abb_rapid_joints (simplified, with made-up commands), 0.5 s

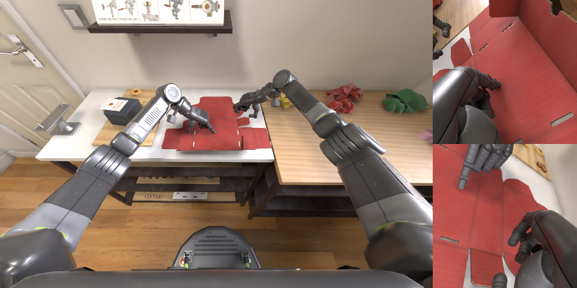R joints 72 23 -59 48 96 -68 -61, 635 -136 45, 3 9 -100, 30 95 9, 24, tips 18 21 105, 16 76 107, 6 44 74, -10 40 66, -21 39 60. L joints 60 16 -45 63 76 -81 -59, 562 69 12, 1 2 -100, -3 100 2, 73, tips 15 12 122, 15 -108 123, 6 -43 74, -10 -40 66, -21 -39 60. Torso joints 256. Base. Camera 103 1 537, 60 0 -80, -1 -100 0
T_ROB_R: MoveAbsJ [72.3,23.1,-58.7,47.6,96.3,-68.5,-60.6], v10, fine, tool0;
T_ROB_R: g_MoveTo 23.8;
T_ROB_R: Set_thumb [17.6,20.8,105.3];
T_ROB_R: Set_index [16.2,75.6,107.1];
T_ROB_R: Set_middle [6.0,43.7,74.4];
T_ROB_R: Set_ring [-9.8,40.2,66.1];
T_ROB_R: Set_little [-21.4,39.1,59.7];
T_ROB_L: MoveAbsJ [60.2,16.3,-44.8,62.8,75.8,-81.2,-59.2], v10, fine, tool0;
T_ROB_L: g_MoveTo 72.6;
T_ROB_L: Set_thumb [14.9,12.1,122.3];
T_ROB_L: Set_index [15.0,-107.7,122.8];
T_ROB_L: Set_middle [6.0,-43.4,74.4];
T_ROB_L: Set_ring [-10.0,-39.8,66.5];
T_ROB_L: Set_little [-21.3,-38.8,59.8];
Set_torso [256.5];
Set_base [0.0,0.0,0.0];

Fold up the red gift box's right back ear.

T_ROB_R: MoveAbsJ [69.2,20.5,-57.7,42.4,95.7,-66.1,-65.7], v100, fine, tool0;
T_ROB_R: g_MoveTo 26.0;
T_ROB_R: Set_thumb [16.6,18.6,106.4];
T_ROB_R: Set_index [16.3,75.4,107.2];
T_ROB_R: Set_middle [6.0,43.7,74.6];
T_ROB_R: Set_little [-20.9,39.4,59.7];
T_ROB_L: MoveAbsJ [59.5,15.9,-45.5,61.6,75.3,-80.8,-60.1], v20, fine, tool0;
T_ROB_L: g_MoveTo 57.6;
T_ROB_L: Set_thumb [13.2,7.8,122.7];
T_ROB_L: Set_index [17.9,-110.7,120.8];
T_ROB_L: Set_middle [6.2,-44.0,74.0];
T_ROB_L: Set_ring [-10.1,-39.5,67.1];
T_ROB_L: Set_little [-20.9,-38.7,59.9];
